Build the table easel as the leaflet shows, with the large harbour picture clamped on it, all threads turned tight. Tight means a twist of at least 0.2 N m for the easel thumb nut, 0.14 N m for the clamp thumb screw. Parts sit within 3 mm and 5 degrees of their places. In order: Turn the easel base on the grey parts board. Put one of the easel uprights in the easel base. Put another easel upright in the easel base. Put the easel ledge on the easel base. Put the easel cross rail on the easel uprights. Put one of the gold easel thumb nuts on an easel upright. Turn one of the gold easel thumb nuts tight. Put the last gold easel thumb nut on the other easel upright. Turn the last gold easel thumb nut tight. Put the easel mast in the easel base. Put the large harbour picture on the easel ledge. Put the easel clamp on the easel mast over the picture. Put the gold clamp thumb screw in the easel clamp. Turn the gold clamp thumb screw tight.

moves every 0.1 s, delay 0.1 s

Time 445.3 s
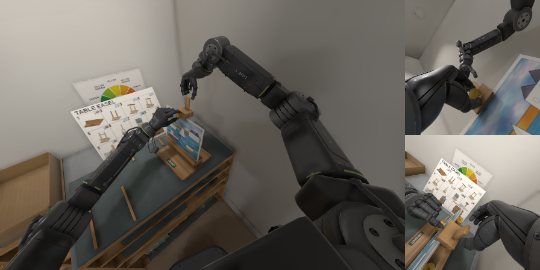C546 R488572378485598485429500571040t513513604i518565606m503566605r489566602l477568592e566557325 L476589366569525568465593502010t513476604i515444605m506463557r492466552l483467547e416599267 E480545

hold
Lt502486496i500515496m500500498r499500498l500500498
Lt501491498i498509498m500500498r499500498
Lm500500498l500499498
Lt502491498i500510497r500499498
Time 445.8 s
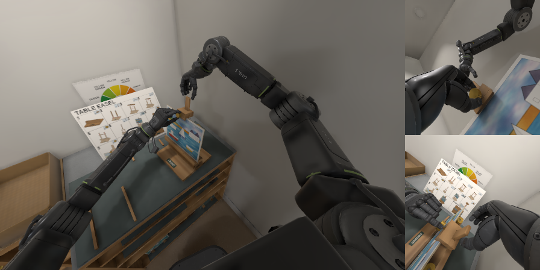C546 R488572378485598485429500571040t513513604i518565606m503566605r489566602l477568592e566557325 L476589366569525568465593502011t512477604i513444605m506463554r492467549l482467544e416599267 E480545

R499501498 L499499498505502505500t502490497i501511497m500499499r500499499
R498506498 L499499498515505514500t502489497m500499499r500499499l500499499
R497510497e501500500 L499499499524508524500t502488497r500499499
R497514497e502499500 L500499499530511530500i502511497
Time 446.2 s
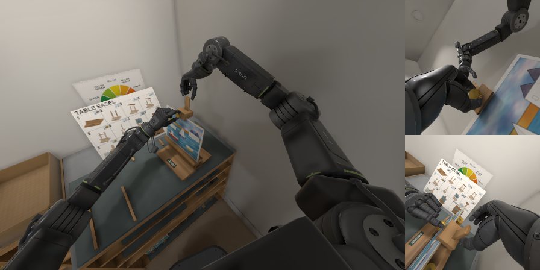C546 R488573377485598485429500571040t513513604i518565606m503566605r489566602l477568592e566558325 L476589366569524569458590510012t514477604i512444605m506462553r492466548l482465543e416596269 E480545

R497514497500501499500e503498499 L500499499532512533500t500488497i502512497r500499500
R497515497e502500499 L500499498532512534500t499490498i502510498r500499500
R498512497t500505500i500494500m500495500r500494500l500496500e500500500 L499500498532512534500t499489497i502511497
R499508497 L499500498532512534500t498491497i501510497
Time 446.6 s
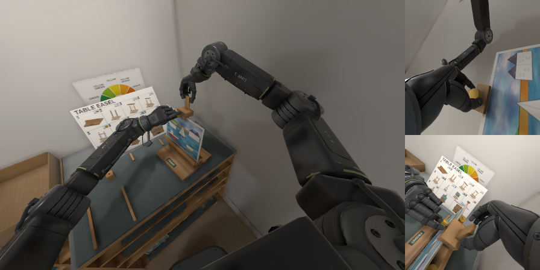C546 R487577377486598485430501571039t513514604i518565606m503566605r489566602l477567592e568557325 L476588366569524569435562544011t514477605i513444605m506462553r492465547l482465543e417586276 E480545

Rt500505500i500494500m500495500r500494500l500496500 L499499499533512533500i501510497
Rt500504500i500494500m500495500r500494500l500496500 L499499499533512534500
Rt500503500i500494500m500495500r500494500l500496500 L499499499533512534500t499490498
Rt500503500i500494500m500495500r500494500l500495500 L499499499532511534500
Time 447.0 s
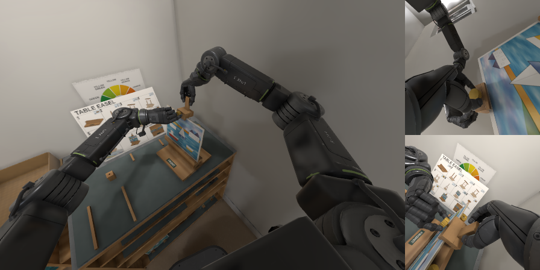C546 R487579377486598485430501571026t513519604i517557606m503559605r489558603l477562592e568557325 L476589366569524569428517567012t514478604i512444605m506462553r492464547l482465543e417577280 E480545

Rt499504500i500498500m500494500r500494500l500495500 L499498498532512534500
Rm500495500r500494500l500495500 L499498498532511533500
Rt500499500m500494500r500494500l500495500 L499498499533512534500
Rt500505499i500494499m501499499l500492500 L499498499533512534500
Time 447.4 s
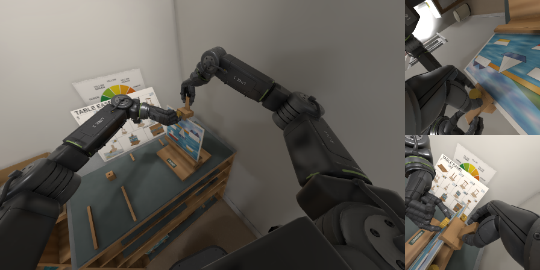C546 R487579377486598485430501571021t513521605i518555606m503554606r489550603l477556592e568557325 L476589366569524569439467572012t513477604i512444605m506462553r492464547l482465543e415570281 E480545

Rt501514496i500490497m501497498l500494500 L499499499533512534500
Rt501518495i500489497 L499499499533512533500
Ri499490497m500496498 L500499498533512533500t499488497i502512497
Rm500495498r500499500l500499500 L500498498532511533500t499490497i502510497
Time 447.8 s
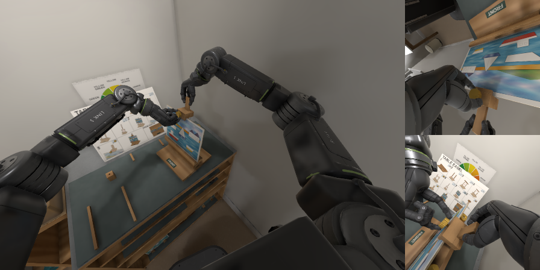C546 R487579377486598485430501571018t513522604i518553606m503553605r489547603l477549592e568557325 L476589366569524568467426559012t513477604i512444605m506462553r492464547l482465543e412563280 E480545

Ri499489497 L500498498532511534500t499488497i502512497
L500498498532511534500t499486496i502514496
L500498498529510530500t500483495i503516495
L500498498522508522500t500481494i503518494
